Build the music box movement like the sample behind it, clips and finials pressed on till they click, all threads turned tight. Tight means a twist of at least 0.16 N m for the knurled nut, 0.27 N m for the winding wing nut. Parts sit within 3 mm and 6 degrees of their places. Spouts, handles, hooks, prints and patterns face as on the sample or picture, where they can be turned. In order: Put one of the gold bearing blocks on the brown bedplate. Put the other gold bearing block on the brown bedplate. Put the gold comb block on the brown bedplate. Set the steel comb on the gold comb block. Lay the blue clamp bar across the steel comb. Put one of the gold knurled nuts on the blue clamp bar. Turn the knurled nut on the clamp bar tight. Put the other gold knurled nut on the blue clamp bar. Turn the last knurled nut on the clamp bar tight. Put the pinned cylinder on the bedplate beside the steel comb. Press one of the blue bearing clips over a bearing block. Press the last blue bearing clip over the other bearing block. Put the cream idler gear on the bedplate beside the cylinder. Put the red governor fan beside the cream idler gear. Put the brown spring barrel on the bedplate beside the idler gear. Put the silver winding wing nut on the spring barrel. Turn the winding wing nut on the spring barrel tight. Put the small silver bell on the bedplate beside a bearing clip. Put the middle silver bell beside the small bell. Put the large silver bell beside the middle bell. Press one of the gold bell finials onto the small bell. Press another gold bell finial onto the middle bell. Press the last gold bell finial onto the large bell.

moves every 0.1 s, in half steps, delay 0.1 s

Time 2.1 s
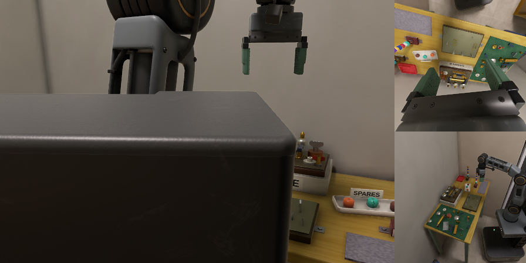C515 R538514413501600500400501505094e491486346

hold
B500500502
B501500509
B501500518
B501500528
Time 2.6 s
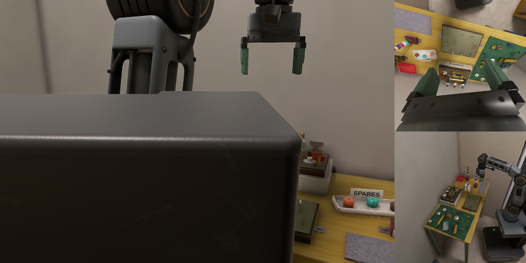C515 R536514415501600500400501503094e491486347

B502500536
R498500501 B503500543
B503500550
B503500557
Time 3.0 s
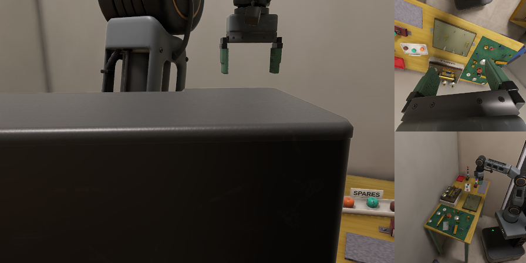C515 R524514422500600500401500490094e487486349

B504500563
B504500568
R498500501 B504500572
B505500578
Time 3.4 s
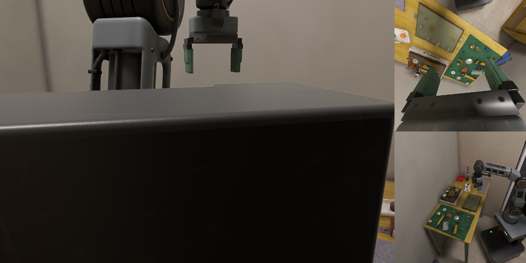C515 R503514430500600501404501470094e482486350

B505500581
B505500582
B505500583
B505500584
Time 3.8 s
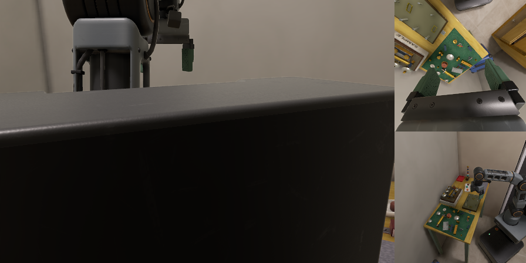C515 R476514433500600501414501448094e475486351

B505500583
B505500581
B505500577
B504500574
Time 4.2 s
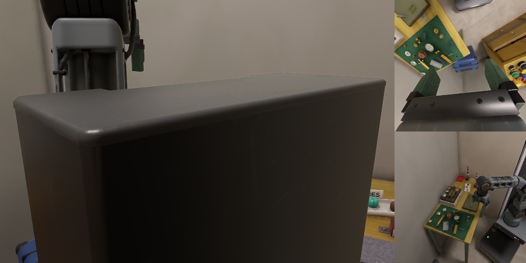C515 R449514430500600501429501429094e467486350

B504500570
B504500565
B504500559
B503500551
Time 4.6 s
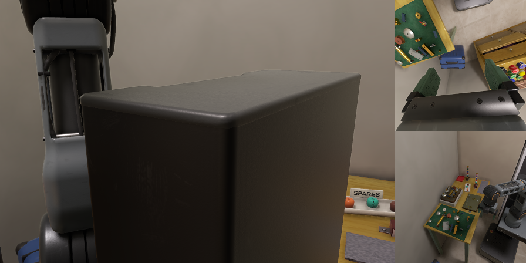C515 R428514423500600501445501417094e462486348

B503500543
R503500501 B502500535
B502500527
B501500519
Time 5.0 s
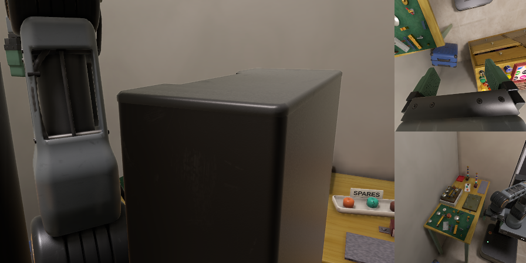C515 R418514417500600501454501411094e459486347

B501500510
R501500502 B505500503
B517500499
B532500499
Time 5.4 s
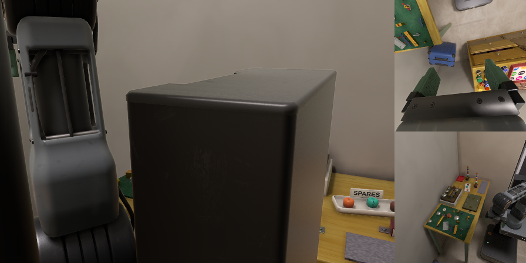C515 R414514417500600501456501410094e456486348

B545500500
B549500501
B547500501
B537500501
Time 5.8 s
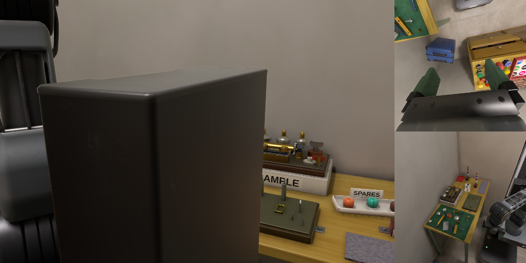C515 R396514427500600501456501410094e438486357

B521500501
R503498498 B506500499
B500500494
B501500486
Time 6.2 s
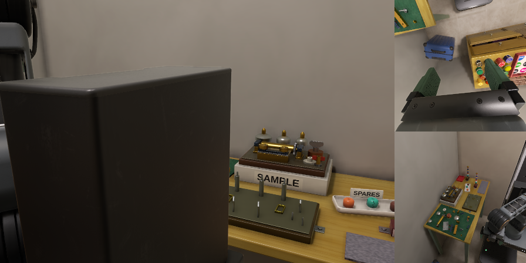C515 R391514429500600501455501410094e434486359

B503500478
B504500471
B505500465
R501500502 B506500459
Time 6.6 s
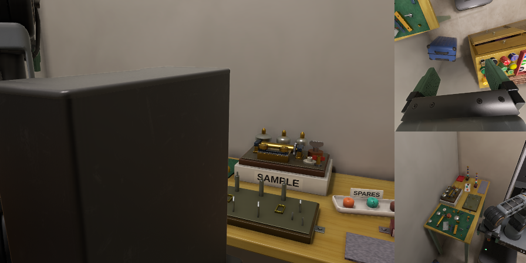C515 R397514434500600501449501414094e434486361

B506500454
B507500449
B508500443
R500500500 B509500438
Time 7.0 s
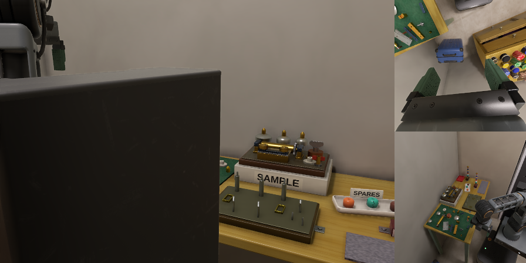C515 R409514444500600501436501423094e434486366

B509500434
B510499429
B511499425
B511499422
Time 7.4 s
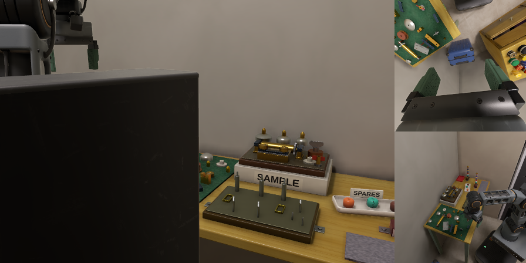C515 R428514453500600501421501438094e436486372

B511499420
B511499418
R501500502 B512499416
B512499415
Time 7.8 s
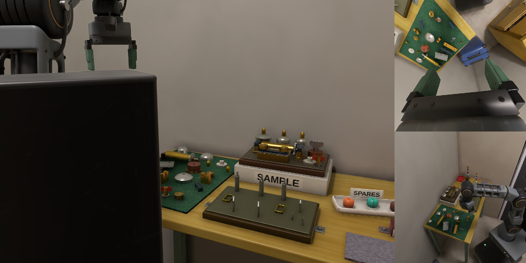C515 R451514459500600501409501459094e440486378

B512499415
B512499415
B512499415
B512499416
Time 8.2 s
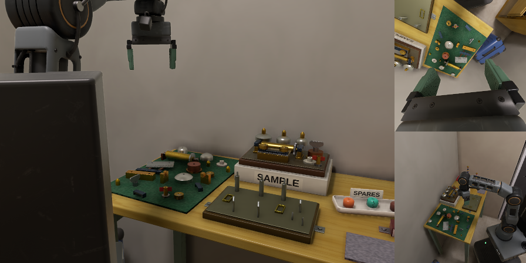C515 R477514458500600500401501484094e445486383

B512499419
B511499421
B511499424
B510499427
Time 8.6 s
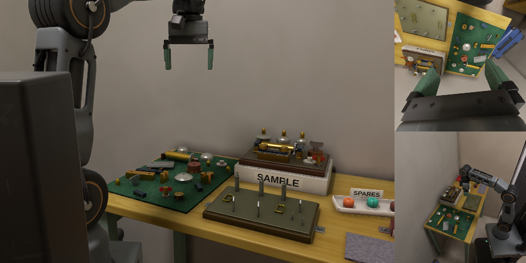C515 R500514452501600500400500508094e451486387

B510499432
B509499436
B508499441
B508499445
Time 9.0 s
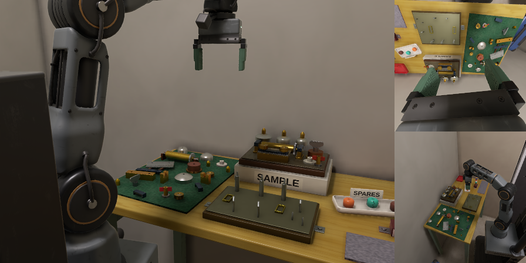C515 R517514443501600500404500527094e456486388

B507499450
R498500501 B506499456
B505500463
B505500469
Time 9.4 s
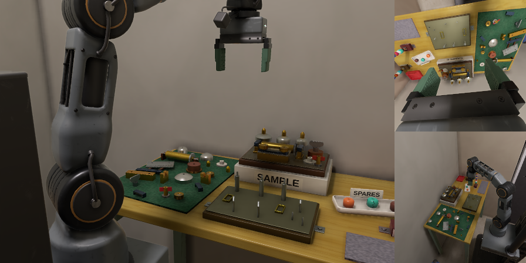C515 R528514435501600500408501540094e460486389

B504500475
B502500482
R498500501 B501500489
hold
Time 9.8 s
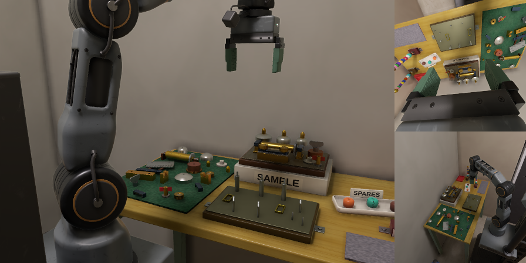C515 R532514431501600500411500545094e462486389

hold
hold
hold
hold
R496508505500500500460
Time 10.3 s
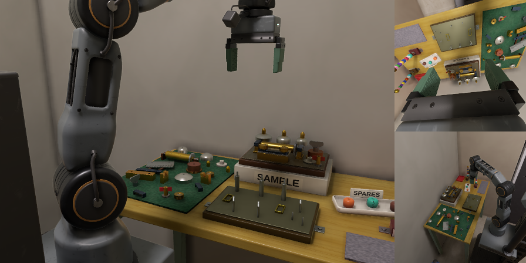C515 R532514431501600500411501545094e462486389

R491520513500502500460
R484538524500504500460
R477554535500504500500
R472570546500504500460
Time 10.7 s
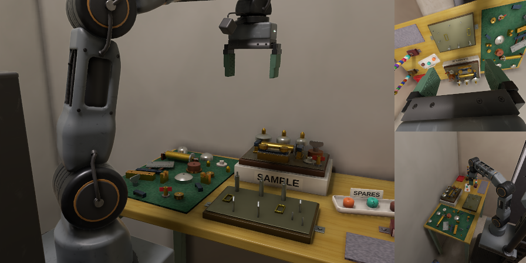C515 R530520435501600500412501547085e460485389

R468580551500506500462
R466584555500506500500
R465584553500504500500
R466584552501504502500
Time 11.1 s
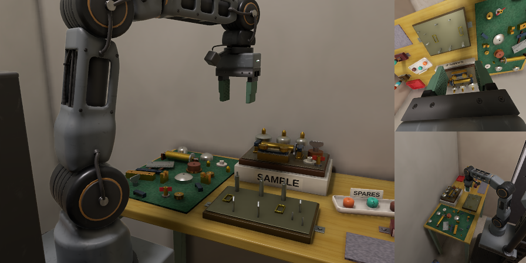C515 R523537446501600500413501550048e459485390

R467584554503506501500
R466584552502506499500
R465584553500504500500
R465582553500504500500
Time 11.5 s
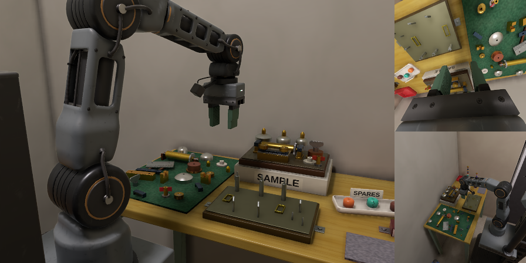C515 R515556457501600500415501553042e462487396

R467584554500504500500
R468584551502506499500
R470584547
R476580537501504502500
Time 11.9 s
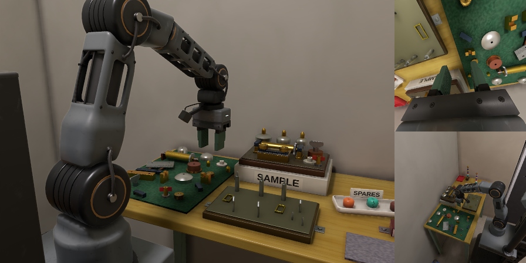C515 R508574469501600500417501556042e466490406

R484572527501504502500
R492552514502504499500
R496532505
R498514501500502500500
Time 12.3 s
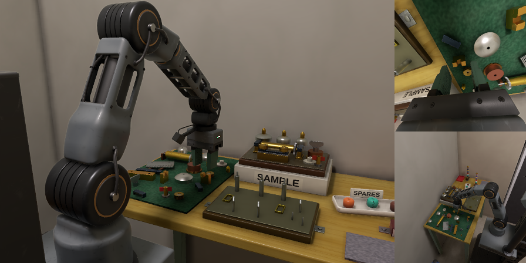C515 R505588474501600500419501559042e468492412

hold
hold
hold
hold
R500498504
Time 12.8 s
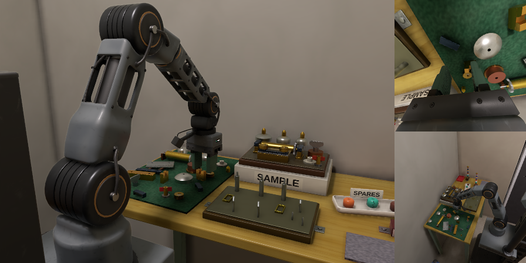C515 R505589474501600500419501559042e469493413

R499498513500502500500
R495496527500506500500
R494494535500506500500
R492496529501506502500
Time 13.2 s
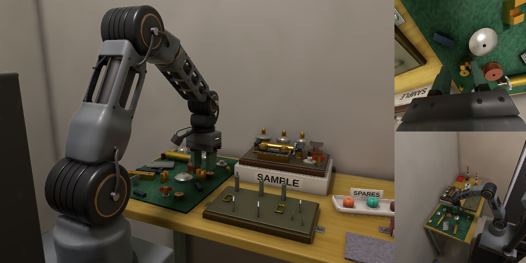C515 R504588479501600500421501562042e469494415

R495498518
R498498508500502500500
hold
hold
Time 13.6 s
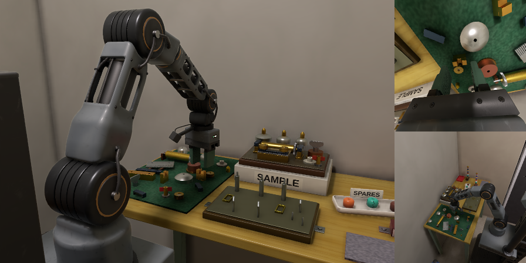C515 R503588481500600500423500563042e469495417

hold
R500506500500502500500
R500516500
R500528500500502500500
R500536500
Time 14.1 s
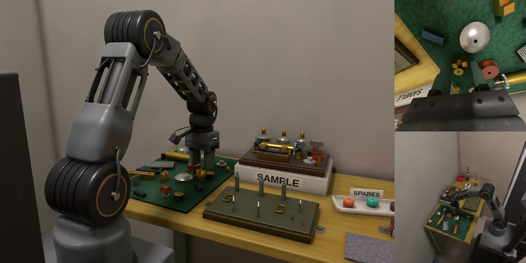C515 R503591481500600500423500564042e470496418

R500532500
R500520500500500500483
R500508500
hold
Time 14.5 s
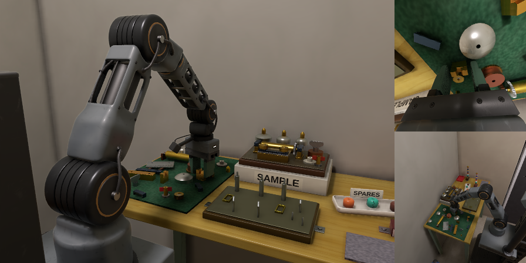C515 R503596481500600500424500564042e471497420

hold
hold
hold
hold
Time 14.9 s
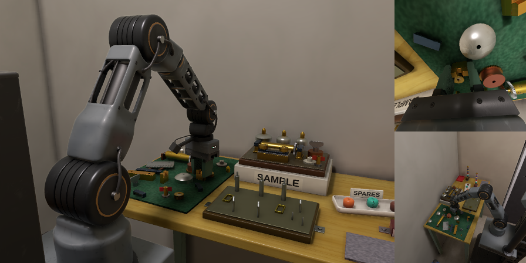C515 R503596481500600500424500564029e471497420

hold
R500498500500500500493
R500492500500500500504
R502482499
R502464499
R502446496500502500500
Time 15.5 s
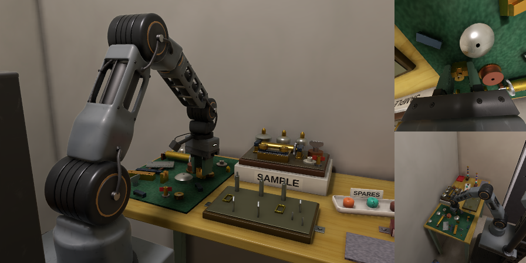C515 R503592481500600500423500564029e470496418

R508440479500510500500
R517446459501520497500
R524464440500538493500
R527482431501552490500
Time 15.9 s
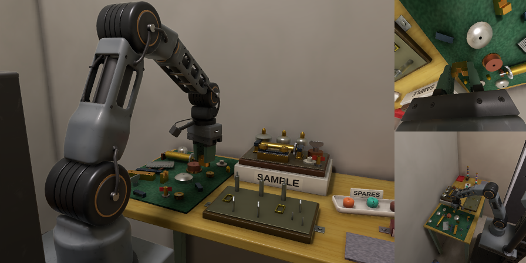C515 R506581473503600501435501576029e467491409

R530494427501558490500
R530498424504560491500
R530500424505562490500
R530500424505560490500
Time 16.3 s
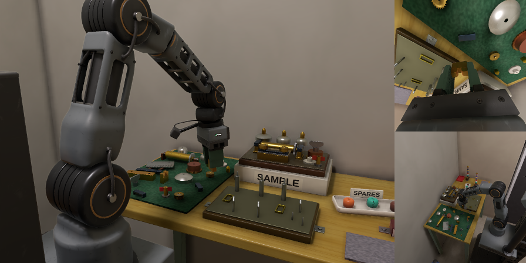C515 R513580457510599501474502597029e464487399

R530502424505560490500
R528506428505560490500
R523516438508560490500
R520526452510558489500
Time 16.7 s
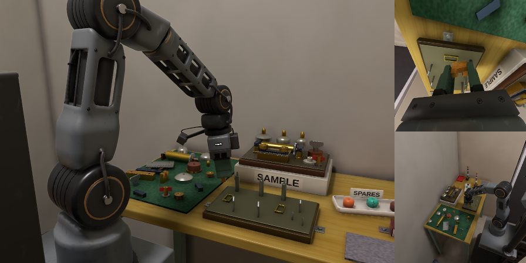C515 R519582442518598500519497598029e461486392

R512526471506544491500
R505520490504528495500
R502510499
R500504500502504499500
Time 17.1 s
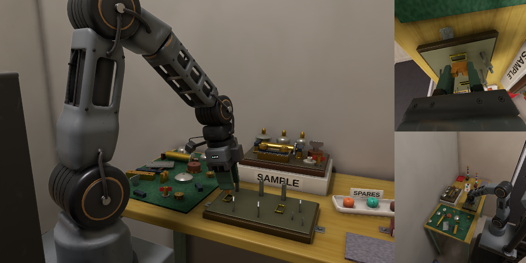C515 R521587438522598499541492591029e461486392

hold
hold
hold
R500504500
R500508500
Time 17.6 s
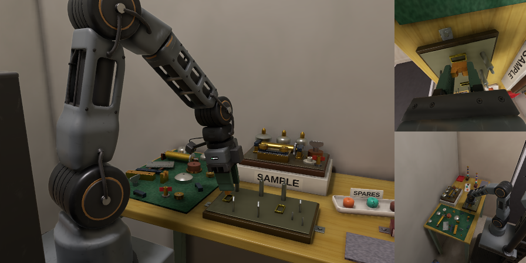C515 R521587438522598500542491590029e462486393

R500510500
R498510501
R497512499
R499512498
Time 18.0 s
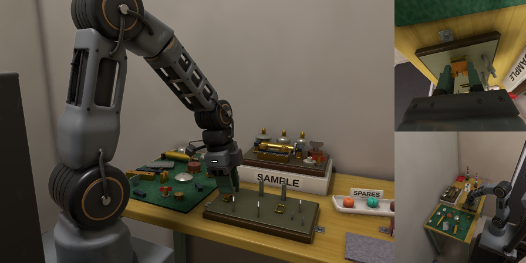C515 R521589438522598500542491590029e462486393

R496506498
R493502497
R496502498499500510500
R499504498499500522500
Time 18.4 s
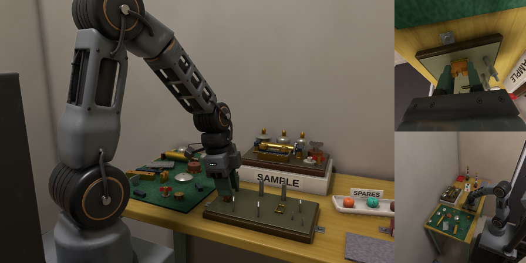C515 R520590438520598500542492590029e463486394

R501504497501500528500
R502506499501500528500
R502508499501500521500
R503510501
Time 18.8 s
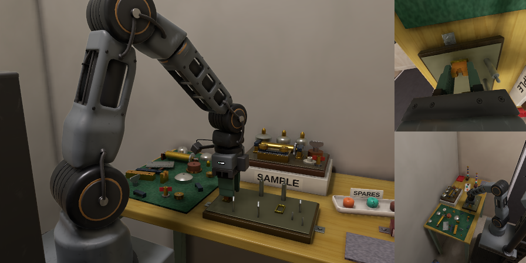C515 R521591438502600501543499590029e469488397

R503510501499500503500
R502512499
R500514500
R500518500
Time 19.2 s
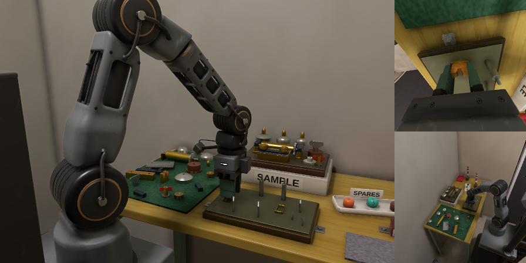C515 R521592438500600500543500590029e470488398

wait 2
R500510500500500500510
R500502500500500500508
hold
R500500500
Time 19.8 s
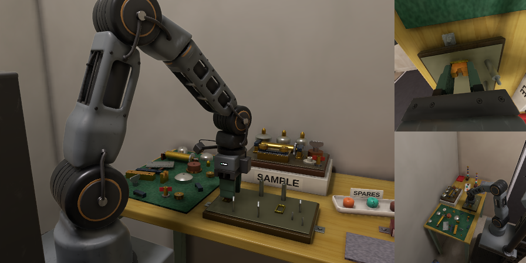C515 R521592438500600500543500590038e470488397

hold
hold
hold
hold
R500490500
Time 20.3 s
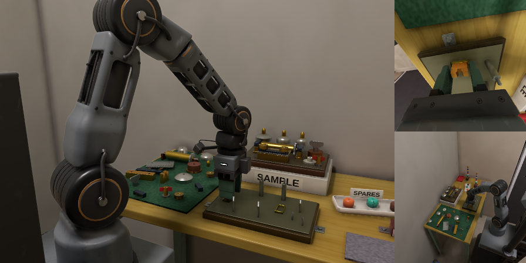C515 R521592438500600500543500590037e470488397

R500476500500500500505
R493458507
R480450517
R457458537
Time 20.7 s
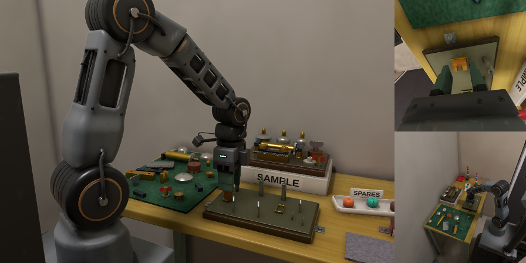C515 R519584439500600500543500590040e465487394

R436474552500498500500
R425488561
R423498562
R423502562
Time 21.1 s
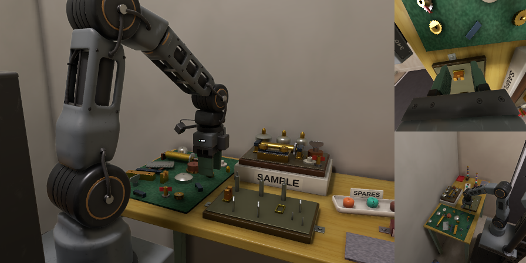C515 R504581451501600500542499591042e460486394

R423502562
R423502562500498500500
R423502562
R425506561
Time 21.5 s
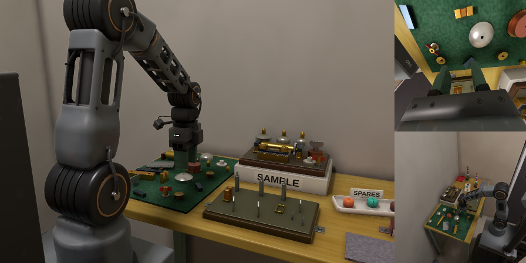C515 R487581465501600500541500591042e458487399

R428512559
R443530548
R459544536501498502500
R478542518
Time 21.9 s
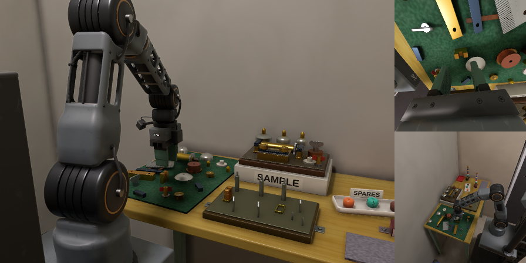C515 R475586475501600500541500591042e457489407

R493530507
R500516500
hold
R500500500
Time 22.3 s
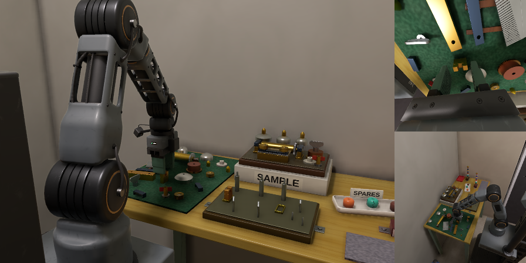C515 R474590476500600500540500591042e458490410

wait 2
R500504500
R500510500
R500518500
R500524500
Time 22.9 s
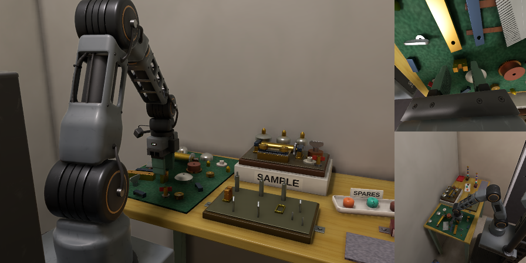C515 R474592476500600500540499591042e458490411

R500522500
R500514500
R500506500
hold
